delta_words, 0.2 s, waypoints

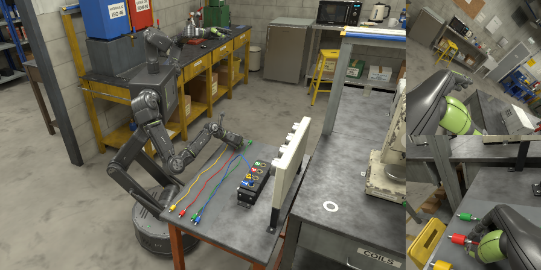R 175 932 1373, 31 76 58, 87 2 -50, 0, tips 15 36 125, 16 57 126, 7 43 74, -10 40 66, -21 39 60. L 128 422 1758, 92 21 -32, -33 -1 -94, 96, tips 15 12 123, 21 -106 124, 4 -106 125, -13 -107 122, -28 -104 102. Base. Camera 947, -2 54 84, 100 3 0

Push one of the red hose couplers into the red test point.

R up 8 ccw 1 open 1t501511495i502490495m500500496r500500496l501500496 L right 1 B500500500
